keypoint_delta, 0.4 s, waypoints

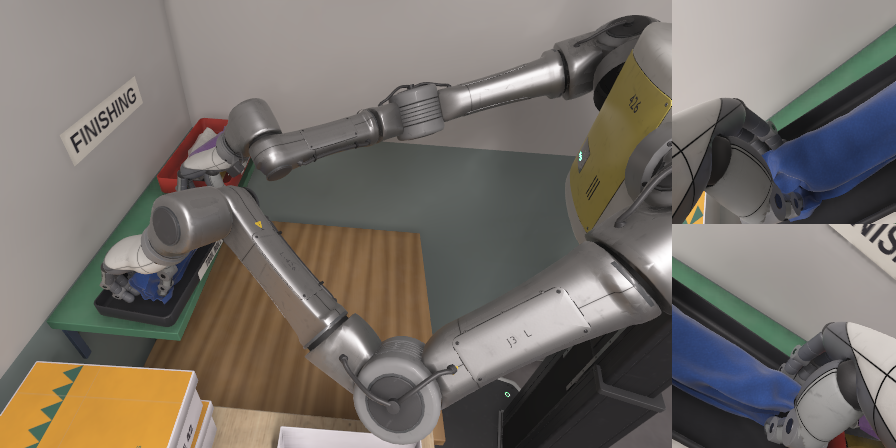R -261 526 636, -9 100 -1, -98 -9 17, 26, tips 15 29 134, 25 72 135, 7 72 135, -12 73 132. L -295 526 417, -8 100 5, 99 8 -14, 26, tips 15 -30 134, 25 -72 135, 6 -72 135, -11 -73 131. Base. Camera 885, 3 66 75, 100 -4 0

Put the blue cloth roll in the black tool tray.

R502498499503502501489499503t499496500i500503500m500503500r500504500 L502498500503501500490498501t499503500i500496500m500497500r500496500 B501500500
